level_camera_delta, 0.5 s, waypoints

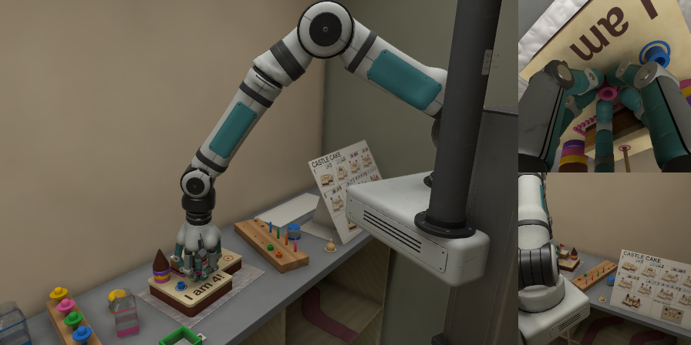R -154 525 802, -6 100 5, -75 -8 66, 25, tips 0 -15 146, 16 -5 146, 14 19 146, -14 18 147, -16 -5 146. Camera 1441, 0 31 95, 100 1 0

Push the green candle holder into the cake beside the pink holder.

R507484507500496500503t500497502i501500500m500500500r500501499l499500500
